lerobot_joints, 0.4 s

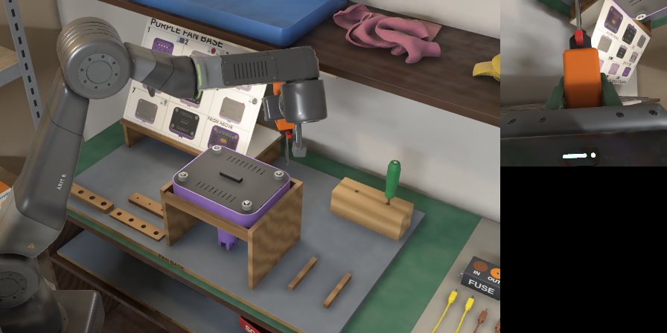R joints 69 37 59 57 76 -92, 416 -517 1172, 83 12 -55, -19 98 -6, 42. Torso joints 482. Camera -757 -458 1908, 79 1 -61, 1 -100 -1
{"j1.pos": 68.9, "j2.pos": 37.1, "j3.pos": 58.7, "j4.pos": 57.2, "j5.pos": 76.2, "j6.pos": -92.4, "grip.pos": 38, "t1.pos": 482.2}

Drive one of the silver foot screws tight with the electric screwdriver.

{"j1.pos": 69.1, "j2.pos": 37.9, "j3.pos": 56.9, "j4.pos": 56.0, "j5.pos": 82.3, "j6.pos": -91.1, "grip.pos": 29, "t1.pos": 482.3}
